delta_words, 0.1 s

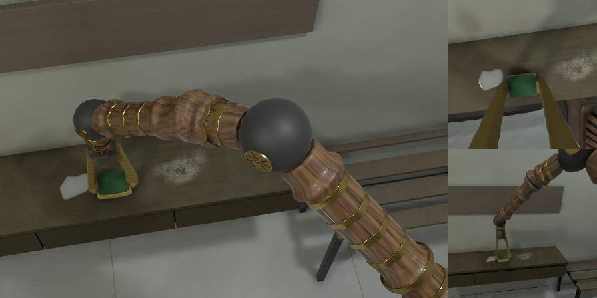R -267 1648 810, 1 100 0, 98 -1 19, 81. Camera 1686, 2 87 49, 100 -2 0

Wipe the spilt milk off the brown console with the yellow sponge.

R up 1 tipaway 0 close 1
